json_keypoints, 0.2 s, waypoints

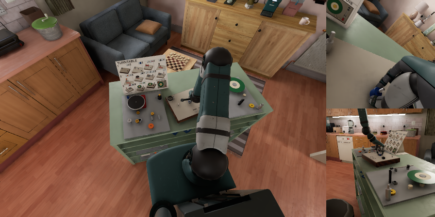R 555 -183 66, 0 0 -100, 93 -37 0, 6, tips 15 33 124, 16 63 125, 7 45 63. Base. Head -13 58. Camera 7 158 942, 51 -12 -85, -22 -98 0
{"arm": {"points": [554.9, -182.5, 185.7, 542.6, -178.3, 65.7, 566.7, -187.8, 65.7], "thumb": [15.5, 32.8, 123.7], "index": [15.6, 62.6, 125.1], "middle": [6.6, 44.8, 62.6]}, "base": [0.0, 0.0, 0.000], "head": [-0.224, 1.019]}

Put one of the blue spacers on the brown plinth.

{"arm": {"points": [554.8, -182.3, 184.8, 540.3, -177.2, 64.8, 568.5, -188.4, 64.8], "thumb": [15.5, 28.8, 123.8], "index": [15.6, 66.6, 125.1], "middle": [6.5, 44.8, 62.6]}, "base": [-0.2, 0.0, 0.000]}
